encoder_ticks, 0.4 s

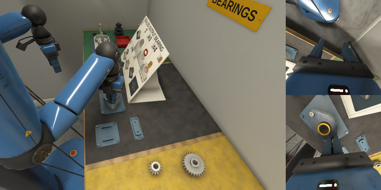R joints -26 -12 120 0 -107 165, 324 -96 62, 0 1 -100, 65 -76 -1, 9. L joints 0 -38 142 0 -105 0, 205 216 99, 0 0 -100, 0 100 0, 60. Torso joints 804. Base. Camera 119 -483 537, 50 49 -71, 76 -64 9
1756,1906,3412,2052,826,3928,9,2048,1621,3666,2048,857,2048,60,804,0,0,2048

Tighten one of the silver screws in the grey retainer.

1753,1906,3411,2048,825,3956,24,2049,1620,3666,2048,857,2047,60,804,0,0,2048
